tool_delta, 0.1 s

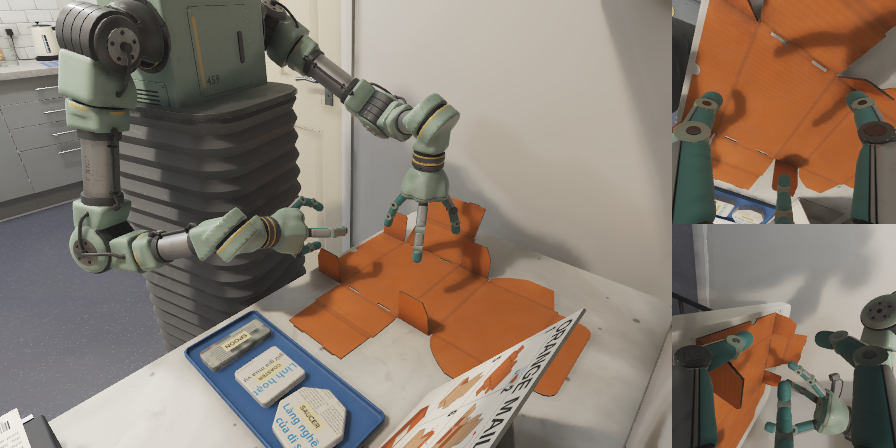R -29 437 760, 65 34 68, 44 -90 3, 79, tips 0 -47 147, 41 24 147, -41 24 147. L 170 432 723, 0 100 0, 96 0 27, 142, tips 0 82 147, 71 -41 147, -71 -41 147. Base. Camera 538, -1 49 87, 100 1 0

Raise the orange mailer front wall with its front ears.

R500500500500500500501t500500500i500500500m500500500 L498497541500500500500t500500500i500500500m500500500
